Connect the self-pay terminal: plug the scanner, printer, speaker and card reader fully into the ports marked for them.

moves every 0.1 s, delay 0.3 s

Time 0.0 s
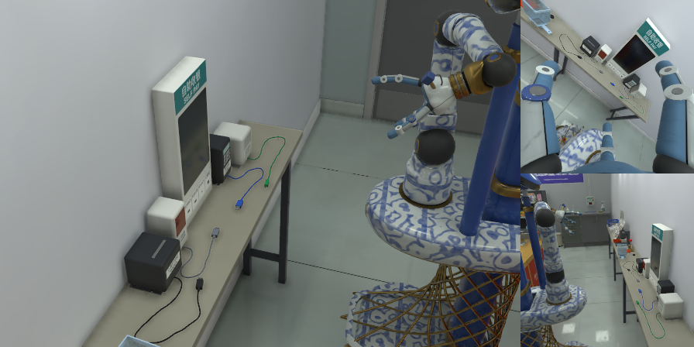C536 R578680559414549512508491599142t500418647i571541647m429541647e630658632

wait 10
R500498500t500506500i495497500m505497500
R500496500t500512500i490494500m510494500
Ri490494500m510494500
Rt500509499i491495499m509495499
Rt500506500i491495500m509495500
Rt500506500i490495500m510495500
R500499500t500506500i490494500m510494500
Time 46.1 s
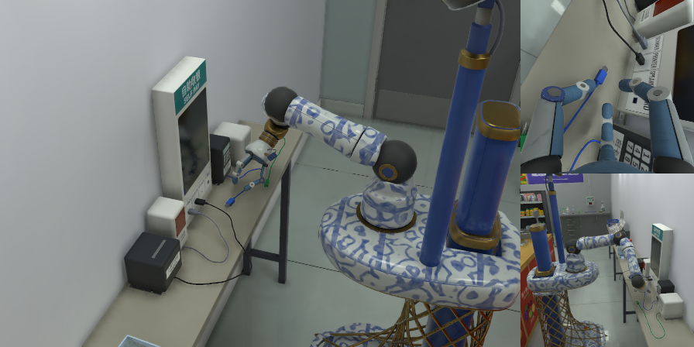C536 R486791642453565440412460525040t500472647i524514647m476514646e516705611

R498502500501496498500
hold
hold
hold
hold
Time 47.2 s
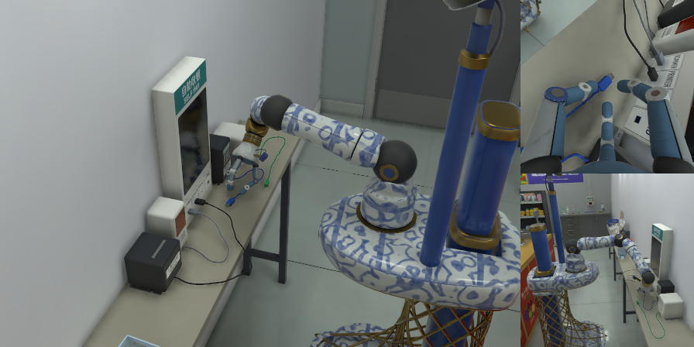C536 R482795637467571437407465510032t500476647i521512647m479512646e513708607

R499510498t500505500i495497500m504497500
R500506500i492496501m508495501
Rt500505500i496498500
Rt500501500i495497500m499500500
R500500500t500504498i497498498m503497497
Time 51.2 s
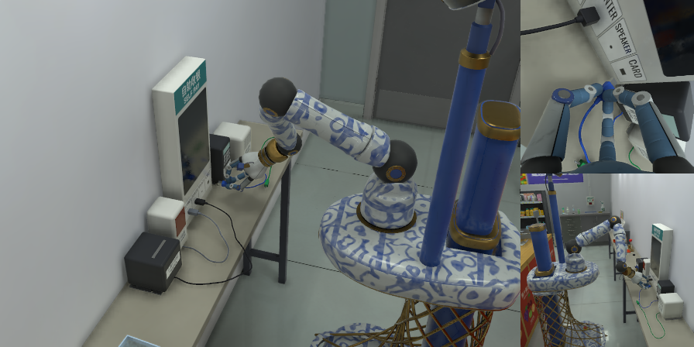C536 R476788639427566518493467594006t500484646i501500639m487509646e513682579

R495500501
R498500500
hold
hold
hold
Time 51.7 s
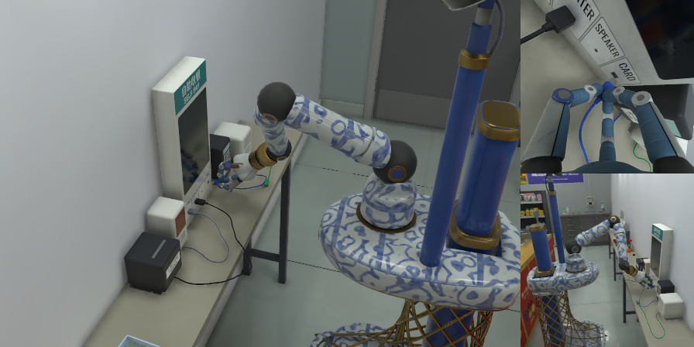C536 R472789641429566526504467594006t500484646i501500639m487509646e512682576

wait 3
R498501500500498497500
R495502501500497494500
R494501502500497495500
R495500502
R495499501500499499500
R495500501
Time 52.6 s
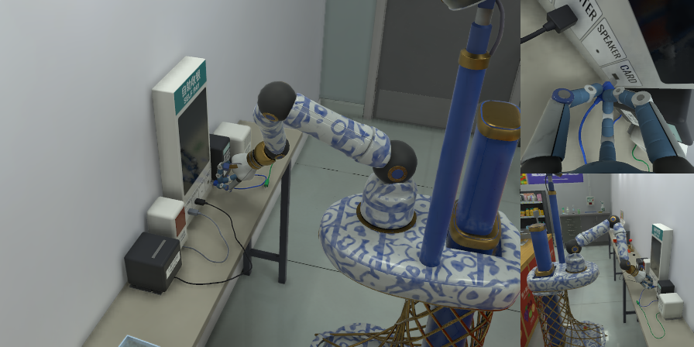C536 R470789641432569524499467594006t500484646i501500639m487509646e512682576

hold
Rm508485493
hold
hold
R496499501t500517491i494497496m515482488
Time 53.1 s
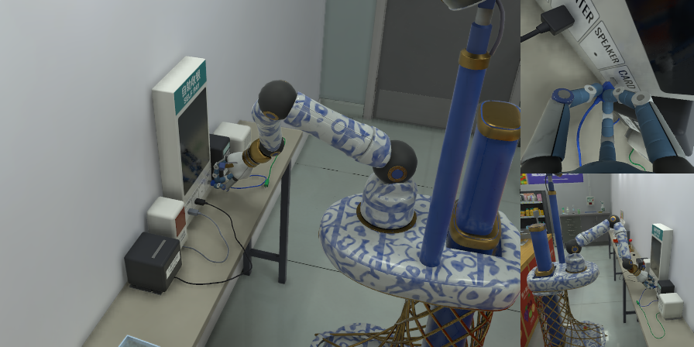C536 R468790642433570523497467594006t500484646i501500639m486509646e513682576

R493499501t500518491i492496495m517481487
R491499502t500519490i493496495m517481486
R491500502i496497497
R490500502i498499499m518482486
R489501503t500519490i499499500
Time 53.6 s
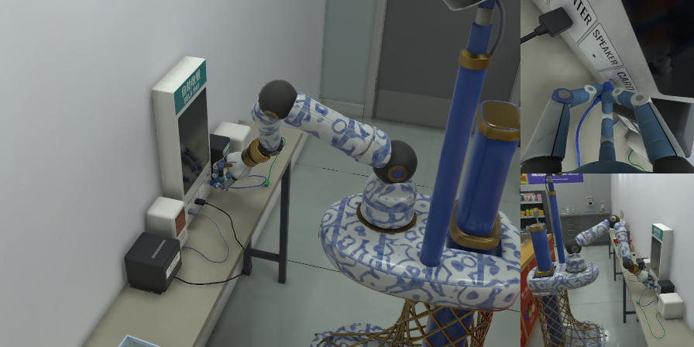C536 R467789642433570523497467594008t500483646i498499637m485507646e513681577

R489501503i497499498m523489486
hold
hold
Rt500517491i497497498m522487486
hold
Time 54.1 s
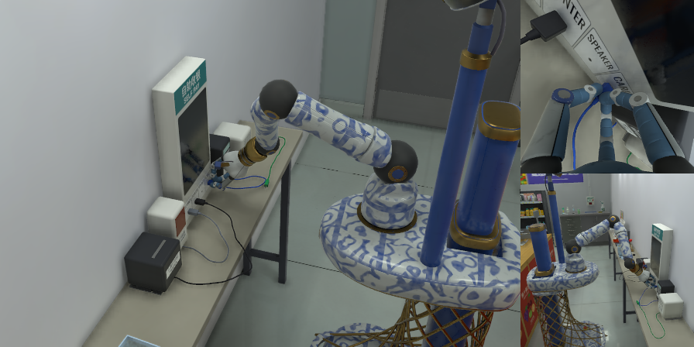C536 R465789642433571523497467594009t500484646i496498636m485508646e513681577

hold
R494501500t500509496i499498499m511492494
R496501500t500501500i499500500m501500500
R498501501t500499500i501500500m499500500
R501500501t500498500i502501501m499500500e498503498
R505500500t500498500i503502501m499500500
R508500498t500497500i503502501m498500500
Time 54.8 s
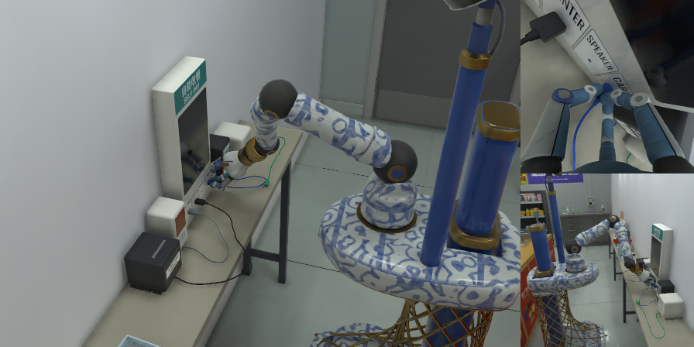C536 R465789642433571523497467594010t500483646i496499636m485510646e513681577

R511498497t500494500i513507505m494502500
R512495496t500494500i517509508m495502500
R512493496t500497500i517509508
R511494496i513507505
R507496498i508504503
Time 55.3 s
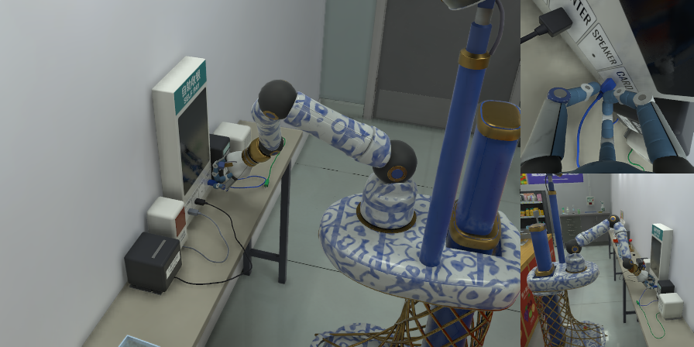C536 R469788641433570523498467594020t500477646i506505640m480511646e513680576

R503497500
Ri503501501
R501500500
hold
hold
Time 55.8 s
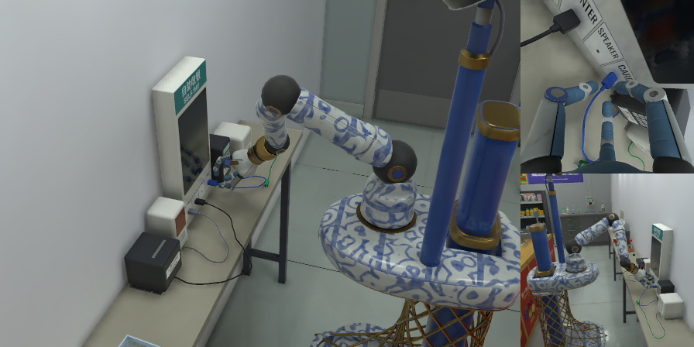C536 R473786640433570523497467594032t500476646i520512646m479512646e515678576

hold
R505499504500494500500t500496500i504502500m497502500
R509497508500488500500e501503518
R513497511500484500500
R514497511500482500500
R515496512500481500500
R515497512500480500500
